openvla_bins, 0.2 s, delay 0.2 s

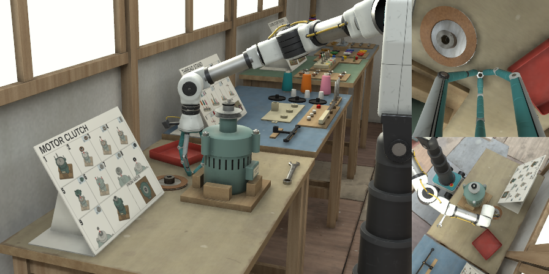R -50 116 1947, 0 96 29, 33 -28 90, 14, tips 0 -14 199, 11 7 199, -11 6 199. Base. Camera 696, 1 -96 -29

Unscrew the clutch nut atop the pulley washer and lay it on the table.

128 128 128 128 128 128 29 128 126 128 130 130 128 127 128 128 128 128 128
